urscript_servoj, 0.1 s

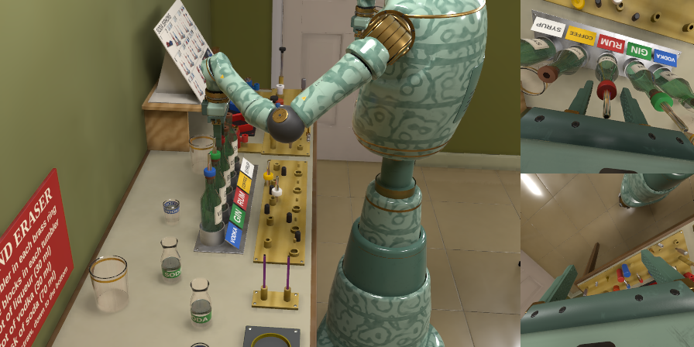R joints -6 126 -26 133 113 -50 45, 256 -417 293, -1 0 -100, -1 100 0, 110. L joints 41 40 -36 94 102 -134 100, 461 303 214, 0 0 -100, -34 94 0, 47. Torso joints 520. Base. Camera -301 1708 1011, 36 -79 -50, -91 -41 1
servoj([-0.1037, 2.2001, -0.4561, 2.3277, 1.9654, -0.8645, 0.7890]) # right
rq_move(0) # right
servoj([0.7072, 0.6898, -0.6246, 1.6405, 1.7831, -2.3307, 1.7507]) # left
rq_move(145) # left
set_torso([0.520])
set_base([0.000, 0.000, 0.0000])

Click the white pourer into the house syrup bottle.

servoj([-0.1087, 2.1989, -0.4513, 2.3266, 1.9641, -0.8652, 0.7922]) # right
servoj([0.7102, 0.6894, -0.6255, 1.6391, 1.7850, -2.3317, 1.7509]) # left
